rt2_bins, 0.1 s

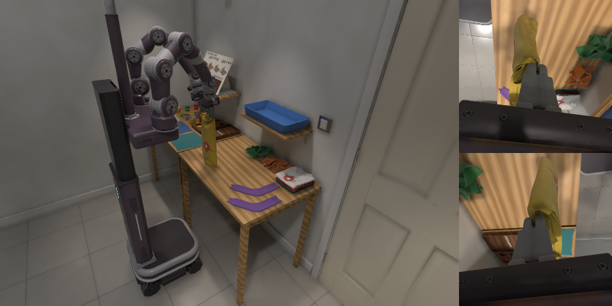R 390 -44 380, 16 14 -98, -99 -1 -16, 3. L 388 65 379, 15 -14 -98, 99 1 15, 2. Base. Camera -292 -1295 951, 47 72 -50, 84 -54 2

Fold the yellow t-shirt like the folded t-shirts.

0 130 128 131 128 126 133 254 129 128 131 127 128 132 245 128 128 128
